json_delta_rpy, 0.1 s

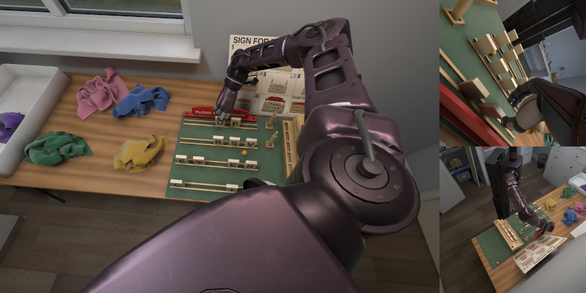R 455 -260 95, 29 27 -92, -77 63 -6, 26, tips 12 20 104, 20 58 105, 5 59 105, -8 34 55, -18 33 50. Base. Head -32 64. Camera 105 -35 657, 37 -23 -90, -53 -85 0

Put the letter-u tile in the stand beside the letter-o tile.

{"arm": {"position": {"x": 1.3, "y": 0.2, "z": -1.5}, "rotation": {"roll": -0.2, "pitch": 0.0, "yaw": 0.3}}}
